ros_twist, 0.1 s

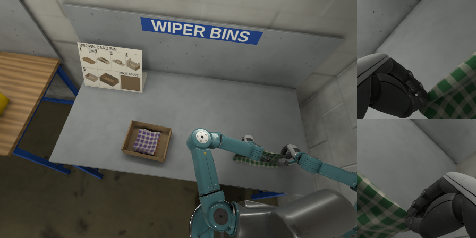R 467 -164 929, -5 0 -100, 100 -1 -5, 0, tips 15 42 122, 20 56 125, 5 57 124. L 471 67 929, -5 0 -100, -100 1 5, 0, tips 15 -46 122, 22 -52 124, 3 -54 125. Base. Camera 46 424 1978, 44 5 -90, 19 -98 5

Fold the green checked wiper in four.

right_twist: {linear: {x: 0.056, y: -0.003, z: -0.039}, angular: {x: -0.01, y: 0.07, z: 0.00}}
right_gripper: {position: 0.000}
right_thumb: {thumb_x: 0.000, thumb_y: 0.000, thumb_z: 0.000}
right_index: {index_x: 0.000, index_y: 0.000, index_z: 0.000}
right_middle: {middle_x: 0.000, middle_y: 0.000, middle_z: 0.000}
left_twist: {linear: {x: 0.050, y: -0.001, z: -0.040}, angular: {x: 0.02, y: 0.11, z: 0.00}}
left_gripper: {position: 0.000}
left_thumb: {thumb_x: 0.000, thumb_y: 0.000, thumb_z: 0.000}
left_index: {index_x: 0.000, index_y: 0.000, index_z: 0.000}
left_middle: {middle_x: 0.000, middle_y: 0.000, middle_z: 0.000}
cmd_vel: {linear: {x: 0.000, y: 0.000}, angular: {z: 0.00}}
